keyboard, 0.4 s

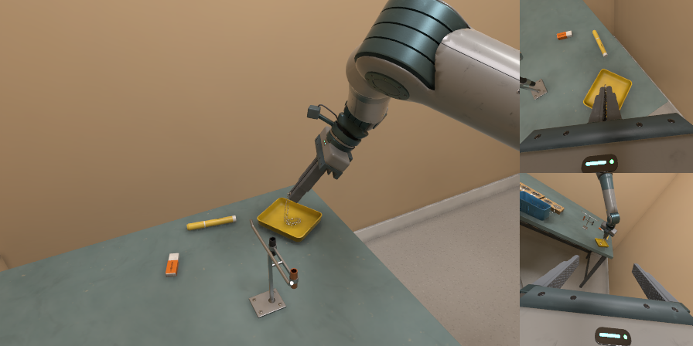R 661 317 849, -92 37 -13, -29 -40 87, 128. L 56 556 744, -55 83 3, 4 0 100, 3. Camera 1493, -3 55 83, 100 5 0

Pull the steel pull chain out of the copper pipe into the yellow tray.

L> f37 w1 x3
